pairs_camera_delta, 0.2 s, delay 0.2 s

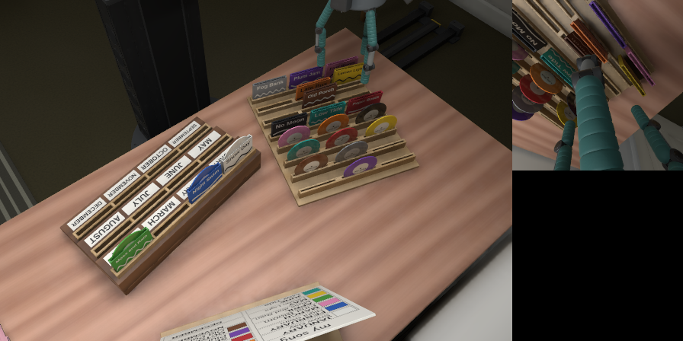R 190 -218 906, 5 68 73, -36 -67 65, 101. Base. Camera 764, 0 -54 -84

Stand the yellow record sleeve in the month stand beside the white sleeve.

position x=+27 y=-6 z=+40 rotation rx=-1.1 ry=+2.4 rz=+2.4 | base forward=+0 left=+0 turn_left=+0.0
